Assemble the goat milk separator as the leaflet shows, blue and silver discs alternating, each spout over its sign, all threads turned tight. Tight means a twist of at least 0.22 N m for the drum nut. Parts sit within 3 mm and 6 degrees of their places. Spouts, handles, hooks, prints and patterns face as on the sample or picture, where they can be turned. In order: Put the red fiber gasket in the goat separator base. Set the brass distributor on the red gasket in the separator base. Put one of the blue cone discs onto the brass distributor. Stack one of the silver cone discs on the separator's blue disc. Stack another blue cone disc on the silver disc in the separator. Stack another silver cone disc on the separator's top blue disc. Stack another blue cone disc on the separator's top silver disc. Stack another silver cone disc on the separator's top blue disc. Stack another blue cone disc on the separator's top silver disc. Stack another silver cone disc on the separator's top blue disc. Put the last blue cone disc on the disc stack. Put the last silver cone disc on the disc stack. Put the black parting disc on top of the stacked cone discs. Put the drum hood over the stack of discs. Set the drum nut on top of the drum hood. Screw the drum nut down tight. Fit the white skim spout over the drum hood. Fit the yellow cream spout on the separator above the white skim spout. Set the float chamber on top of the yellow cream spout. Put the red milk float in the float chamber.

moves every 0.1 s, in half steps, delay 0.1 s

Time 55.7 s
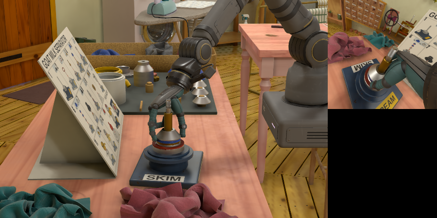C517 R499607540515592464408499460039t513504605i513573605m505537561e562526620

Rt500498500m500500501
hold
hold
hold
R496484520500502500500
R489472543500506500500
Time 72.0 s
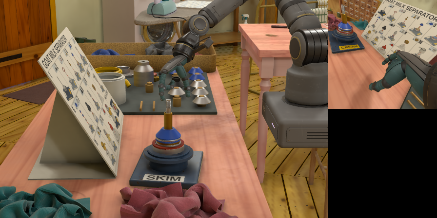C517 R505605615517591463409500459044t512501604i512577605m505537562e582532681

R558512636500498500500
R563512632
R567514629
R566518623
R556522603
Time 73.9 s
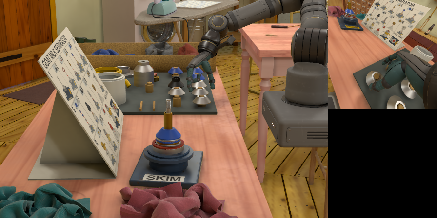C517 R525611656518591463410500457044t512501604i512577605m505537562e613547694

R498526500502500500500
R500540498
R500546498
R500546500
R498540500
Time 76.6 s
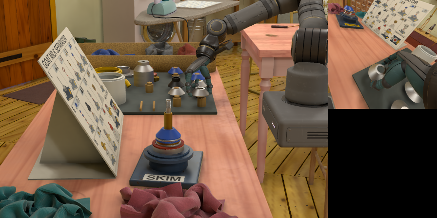C517 R523613652517592464410500457036t512505604i512571605m505537561e610545693

R436450380e417456472
R436454376e411454465
R439456372e409452455
R443456368e412452445
R445456367500502502500e417454436
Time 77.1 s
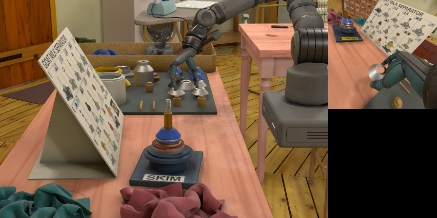C517 R509602627518591463409501458036t512505604i512571605m505537561e590534685

R451456365
R458456364
R464456363
R468454361498502502500
R474454360
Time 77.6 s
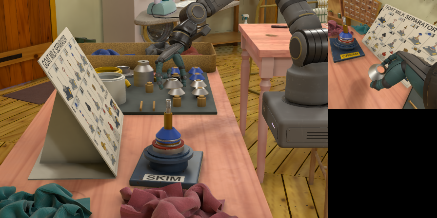C517 R500593601517592464409500458036t512505604i512571605m505537561e576525670

R480454359
R486454359
R493456358500502500500
R499456359
R503456357
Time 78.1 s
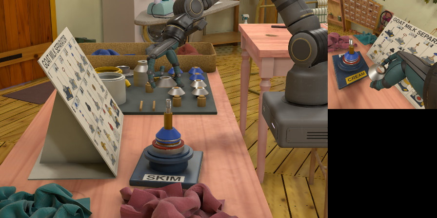C517 R497585573517591463409501459036t512505604i512571605m505537561e569521650

R507460358498502502500
R509468358
R511484372e473514420
R510504400e473518436
R508516434
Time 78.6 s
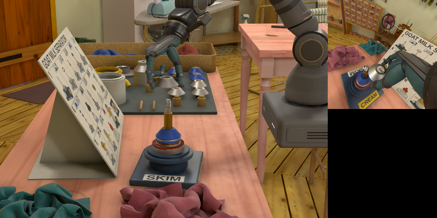C517 R498579546516591463408500460036t512505604i512571605m505537561e564522633

R504516466
hold
hold
hold
hold
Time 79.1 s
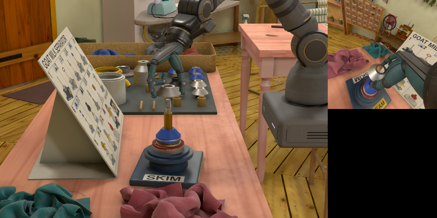C517 R499581540516591462408500460036t512505604i512571605m505537561e562523630

hold
hold
R500498504
hold
hold
R500498504
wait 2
R500498502
hold
R500508502
R500528502502500500500
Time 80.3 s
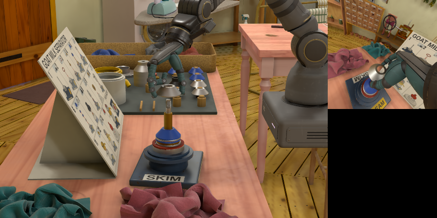C517 R499581540516591462408500460036t512505604i512571605m505537561e562523631

R500552502
R500570502502500502500
R500570502
R500556502
R500540502
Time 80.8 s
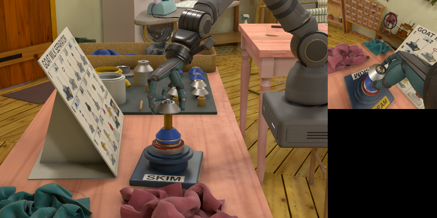C517 R499593540515592463408499460036t512505604i512571605m505537561e560525629

R500528502
R500530502
R500542502
R502548502
R500544502
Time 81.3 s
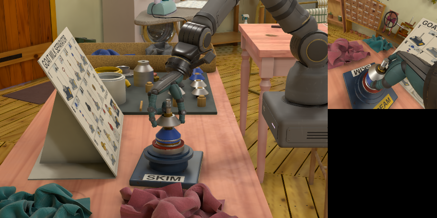C517 R499599540515592463408499460036t512505604i512571605m505537561e559526627

R500532502i500499500
R500518502t500501500i500500501
Rt500499500i500501500
Rt500498500i500502500
Rt500497500i500503499
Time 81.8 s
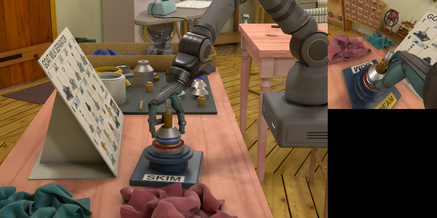C517 R499605540515592463408499460038t512504604i512573606m505537561e558527625

Rt500496500i500505500
Rt500497500m500500501
hold
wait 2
R498486520500504500500
R495474544500510500500
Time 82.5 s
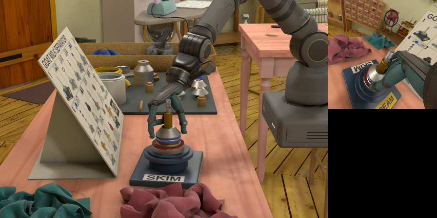C517 R499605540515592463408499460044t512501604i512578605m505537562e558527625

R488470581500518500500
R482478615500524500500
R480490639500530500500
R480498651500532498500
R484502655500532498500
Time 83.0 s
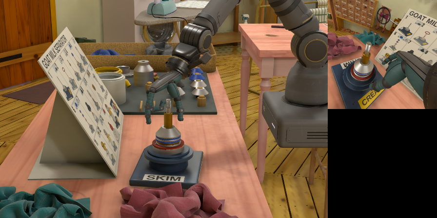C517 R496601558510592461404499474044t512500604i512578605m505537562e567520634

R486506655500532498500
R488508656500532500500
R492508656500534500500
R496508657500534500500
R500506657500534498500
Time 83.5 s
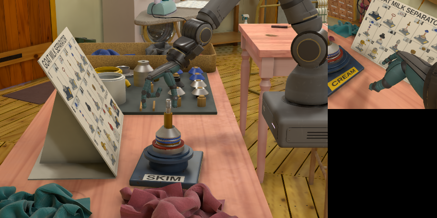C517 R493602585502592460400499493044t512500604i512578605m505537562e574516642

R502506655500534498500
R506506656502534498500
R510508656502534500500
R514508657500534500500
R518508655500534500500
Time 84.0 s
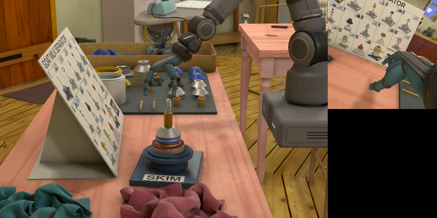C517 R493603616493592461401500516044t512500604i512578605m505537562e583514650

R522508656500536500500
R524506654500536500500
R528506652500536500500
R532506653500534500500
R536508651500534498500
